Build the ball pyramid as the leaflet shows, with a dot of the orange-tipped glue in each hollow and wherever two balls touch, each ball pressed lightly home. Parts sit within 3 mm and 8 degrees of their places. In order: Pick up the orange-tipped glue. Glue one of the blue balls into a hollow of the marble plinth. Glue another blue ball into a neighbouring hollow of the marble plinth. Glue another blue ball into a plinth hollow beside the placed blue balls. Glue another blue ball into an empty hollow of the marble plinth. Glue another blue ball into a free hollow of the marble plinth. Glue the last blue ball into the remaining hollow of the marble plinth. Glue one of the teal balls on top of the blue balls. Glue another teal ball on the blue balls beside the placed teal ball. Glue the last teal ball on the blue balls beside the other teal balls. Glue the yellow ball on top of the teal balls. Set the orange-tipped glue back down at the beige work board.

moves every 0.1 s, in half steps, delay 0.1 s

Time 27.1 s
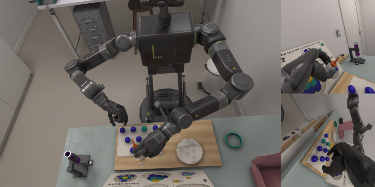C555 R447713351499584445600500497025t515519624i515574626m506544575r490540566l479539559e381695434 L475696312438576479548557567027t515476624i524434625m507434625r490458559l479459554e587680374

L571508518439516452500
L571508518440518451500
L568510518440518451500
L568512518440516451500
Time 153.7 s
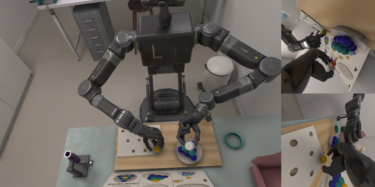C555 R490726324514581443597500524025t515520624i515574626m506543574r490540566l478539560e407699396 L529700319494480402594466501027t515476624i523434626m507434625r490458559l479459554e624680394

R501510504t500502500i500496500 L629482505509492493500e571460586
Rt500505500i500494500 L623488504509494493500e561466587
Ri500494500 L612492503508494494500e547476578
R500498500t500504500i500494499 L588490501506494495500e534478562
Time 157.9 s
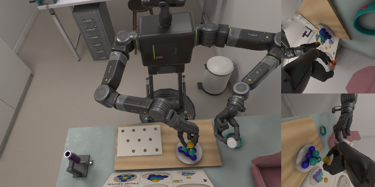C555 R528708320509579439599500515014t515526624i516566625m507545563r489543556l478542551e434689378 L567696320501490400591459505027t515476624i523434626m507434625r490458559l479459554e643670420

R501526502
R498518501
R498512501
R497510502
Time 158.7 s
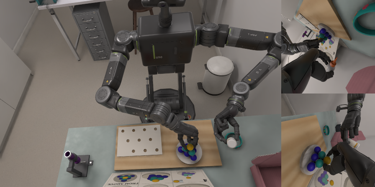C555 R529715320509579439599500515014t514526624i515566625m507545563r489543556l478542551e434693379 L567696320501490400591459505027t515476624i523434626m507434625r490458559l479459554e643670420

R496504501
hold
Rt503511498
R498504501
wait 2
R497500502
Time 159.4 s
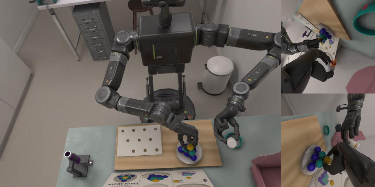C555 R529716320510579439599500515014t514526624i515566625m507545563r489543556l478542551e434693379 L567696320501490400591459505027t515476624i523434626m507434625r490458559l479459554e643670420

R497496502t503508498i501492498
Rt501503500i500497500
Rt500499500i500501500
Rt499499500i500501500
Rt500498500i501502500
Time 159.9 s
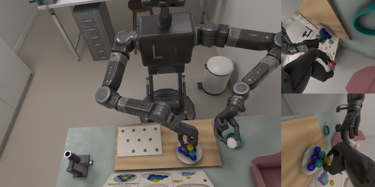C555 R529715320509579439599500515016t514525624i515568625m507545563r489543556l478542551e434693379 L567696320501490400591459505027t515476624i523434626m507434625r490458559l479459554e643670420

R498498501t500498500i500502500
Rt500497500i500502500
Rt500498500i500502500m500499502r500499502l500499501
Ri500502500m500499506r500498504l500498504
Rt501499500r501496505l501497504
R498494501t501498500i500503500m500500506r500498506l501499505
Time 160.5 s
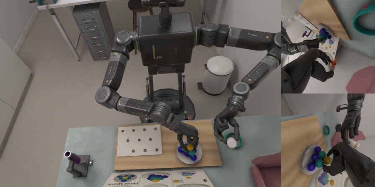C555 R529715320509579439599500515020t514522624i516571625m507544565r490542557l478541552e434693379 L567696320501490400591459505027t515476624i523434626m507434625r490458559l479459554e643670420

R498474501t501497500m500500506r500500503e499480496
R492454503r500500502l500500503 L494496502501500502500
R467438516r500500502 L480492501509498511500
R435442531l500500502 L459488500519498521500
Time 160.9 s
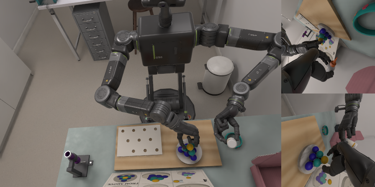C555 R528711320509579439599500515024t515520624i515574625m507544573r490540563l478540557e434690378 L566696320501491400591459505027t515476624i523434626m507434625r490458559l479459554e643670420

R401458543r500500502l501500502 L432480495530496535500
R379478550m500500501r500500502 L411474494537494547500
R370492555 L398472491545492556500
R371494557 L393472491550490560500
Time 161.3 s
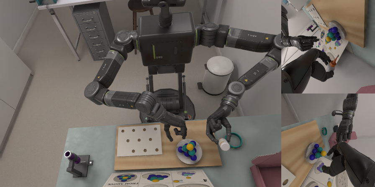C555 R512703328509579439599500515025t515519624i516574625m507544574r490540565l479539559e418688384 L555694318503509400598479501027t515476624i523434626m507434625r490458559l479459554e638666411

R372494558 L392472489553490563500
R370494558e395490596 L392474489553490563500
R371494557e403484606 L394480490553488560500e435494434
R371492557 L393480488556488560500
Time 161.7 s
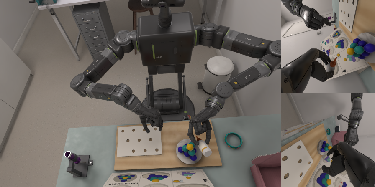C555 R487702338510579439599500515025t515519624i516574625m507544574r490540566l479539560e397688400 L534691316499544410598519508027t515476624i523434626m507434625r490458559l479459554e627664397

R382494554 L393482488556488560500
R394500546 L395486487556488560500
R423512535 L396488485556486558500
R453520522 L398492484558484556500
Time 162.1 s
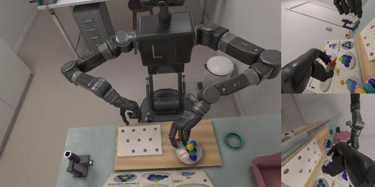C555 R464701349510579439599500515025t515519624i516574625m507544574r490540566l479539560e382684422 L512689315482571432582549530027t515476624i523434626m507434625r490458559l479459554e613665385

R480518511 L398494484559482555500e415530455
L398498484559482555500e412532460
L399498486558484553500
L400500487558482553500
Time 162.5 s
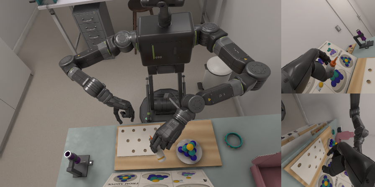C555 R457705351510579439599500515025t515519624i516574625m507544574r490540566l479539560e379683429 L490689312458582461556557560027t515476624i523434626m507434625r490458559l479459554e597671376

L400506487560482552500
L399510486561480551500
L398512487563480550500e394540492
L400518487560480547500e395536500
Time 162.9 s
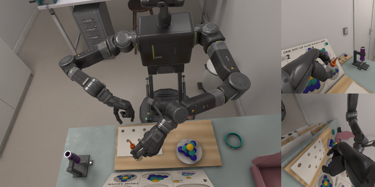C555 R457705351509579439599500515025t515519624i516574625m507544574r490540566l479539560e379683429 L469690310433573488529541587027t515476624i523434626m507434625r490458559l479459554e578680372

L416538491552482540500
L434564494542484533500e426544510
L463586496523490520500e461528508
L486598498e485514504
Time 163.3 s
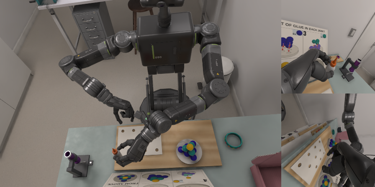C555 R457705351509579439599500515025t515519624i516574625m507544574r490540566l479539560e379683429 L451697309416554503510511599027t515476624i523434626m507434625r490458559l479459554e561688373

L503584500e497508502
L504562502e495512504
L504530502
hold
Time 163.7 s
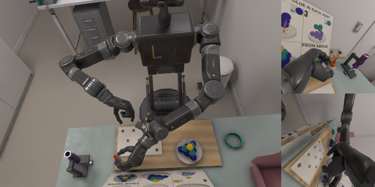C555 R457704351509579439599500515025t515519624i516574625m507544574r490540566l479539560e379683429 L449713308414551503508508599027t515476624i523434626m507434625r490458559l479459554e559690374

hold
L502498503
hold
hold
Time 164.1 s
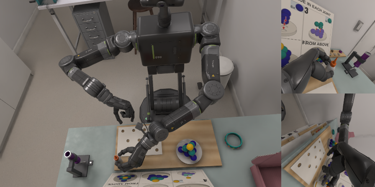C555 R457705351509579439599500515025t515519624i516574625m507544574r490540566l479539560e379683429 L449716308414551503508508599027t515476624i523434626m507434625r490458559l479459554e559691374

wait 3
R507496502 L504494502
hold
hold
L502498503
hold
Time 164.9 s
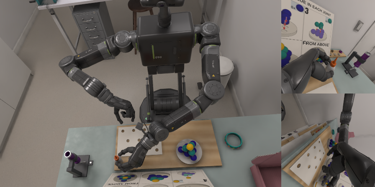C555 R458704351509579439599500515025t515519624i516574625m507544574r490540566l479539560e379683429 L449715308414551503508508599027t515476624i523434626m507434625r490458559l479459554e559691374

hold
L502504503501500502500
L502512503503500500500
L502516503503500500500
L502516503
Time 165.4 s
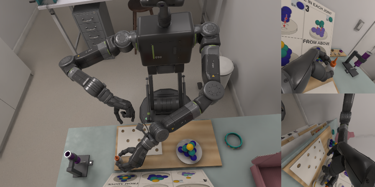C555 R458704351509579439599500515025t515519624i516574625m507544574r490540566l479539560e379683429 L449717308414551504508506599027t515476624i523434626m507434625r490458559l479459554e559692374

L502512503
L502508503
hold
hold
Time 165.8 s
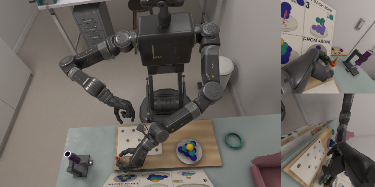C555 R458704351509579439599500515025t515519624i516574625m507544574r490540566l479539560e379683429 L449719308414550504508506599027t515476624i523434626m507434625r490458559l479459554e559693374

L503502500
hold
hold
L502502503
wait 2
Lt500497499i500503499
Lt499500500i500501500
Lt500501500i500499500m500499500
Lt500502500i499498500m500498500
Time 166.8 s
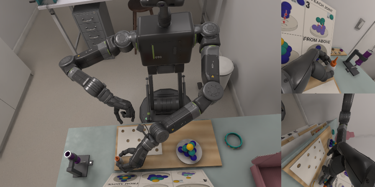C555 R458704351509579439599500515025t515519624i516574625m507544574r490540566l479539560e380683429 L449719308414550504508506599027t516476624i524433626m507434625r490458559l479459554e558694374

Lt500502500i499498500m500497500
Lt500503500i500497500m500496500
Lt500508500i500490500m500491500r500500502l500500502
Lt500506500i500491499m500491500r500502503l500501504
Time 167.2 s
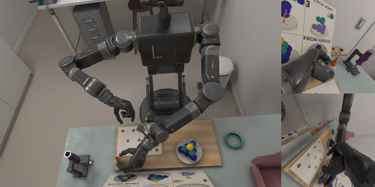C555 R458704351509579439599500515025t515519624i516574625m507544574r490540566l479539560e379683429 L449720308414551504508506599032t516479624i523431626m507431625r490458559l479459554e558694375

Lt499503500i500494499r500502504
Lr500502503l501502503
Lr500500502l501501502
Lr500500502
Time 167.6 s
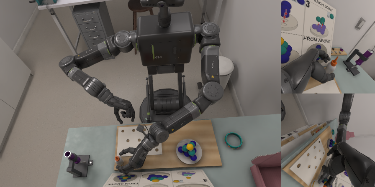C555 R458704351509579439599500515025t515519624i516574625m507544574r490540566l479539560e379683429 L449720308414551504508506599046t515484624i523422625m507423625r490461564l479461558e558694375

L507490502t500505500i500495500m500495500l500500501
L514478502t500507500i500493500m500493500r500500502
L526460500
L537444501
L548430500
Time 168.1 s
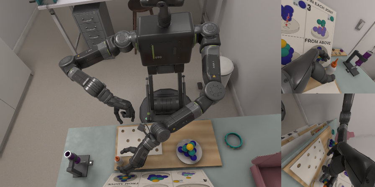C555 R458704351509579439599500515025t515519624i516574625m507544574r490540566l479539560e379683429 L451717308414551504508506599058t515489625i523416625m507417625r490460566l479461559e561692374

L551422500501500502500e554452490
L551420500
L548420500
L538428500
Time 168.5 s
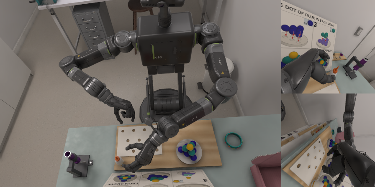C555 R458704351510579439599500515025t515519624i516574625m507544574r490540566l479539560e379683429 L461703308414550504508506600059t515490624i523416625m507416625r490460566l479461559e571684372

L524440498
L511458501
L506478501
hold
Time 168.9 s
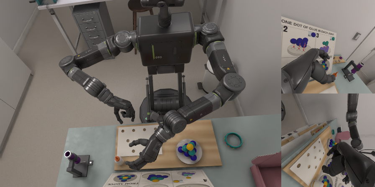C555 R458704351509579439599500515025t515519624i516574625m507544574r490540566l479539560e379683429 L466691307414550504508506600059t515490624i523416625m507416625r490460566l479461559e576678372

hold
hold
hold
hold
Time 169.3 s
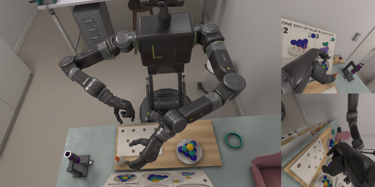C555 R458704351509579439599500515025t515519624i516574625m507544574r490540566l479539560e379683429 L466690307414550504508506600059t515490624i523416625m507416625r490460566l479461559e576678372

hold
hold
hold
hold
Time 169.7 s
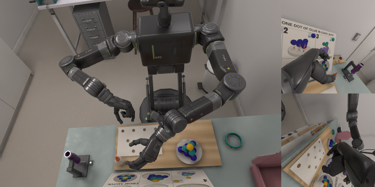C555 R458704351509579439599500515025t515519624i516574625m507544574r490540566l479539560e379683429 L466690307414550504508506600059t515490624i523416625m507416625r490460566l479461559e576678372

done
